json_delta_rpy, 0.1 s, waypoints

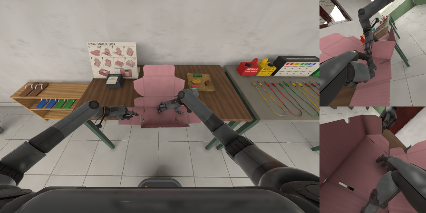R 579 -75 779, 6 1 -100, 8 100 1, 96, tips 17 -37 106, 32 130 106, 6 131 107, -20 131 104. L 512 207 816, 13 -32 -94, -36 87 -35, 0, tips 35 -77 95, 30 -110 121, 6 -40 65, -13 -38 59. Base. Head 0 52. Camera 122 0 1426, 62 0 -78, 0 -100 0

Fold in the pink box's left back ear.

{"right": {"position": {"x": -2.2, "y": -2.3, "z": -12.3}, "rotation": {"roll": -0.6, "pitch": 0.9, "yaw": 0.4}, "thumb": {"thumb_x": -1.1, "thumb_y": 2.0, "thumb_z": 2.0}, "index": {"index_x": 0.0, "index_y": -1.2, "index_z": -0.2}, "middle": {"middle_x": 0.0, "middle_y": -9.8, "middle_z": 5.3}, "ring": {"ring_x": 0.1, "ring_y": 0.0, "ring_z": -0.1}}, "left": {"position": {"x": 14.7, "y": 16.6, "z": 1.3}, "rotation": {"roll": 1.2, "pitch": 0.5, "yaw": 2.4}, "thumb": {"thumb_x": 0.0, "thumb_y": -0.1, "thumb_z": -0.1}, "index": {"index_x": 0.4, "index_y": -0.6, "index_z": -0.7}, "middle": {"middle_x": 0.0, "middle_y": 0.0, "middle_z": -0.1}, "ring": {"ring_x": 0.2, "ring_y": 0.0, "ring_z": -0.1}}, "base": {"forward": 0.2, "left": 0.0, "turn_left": 0.0}}
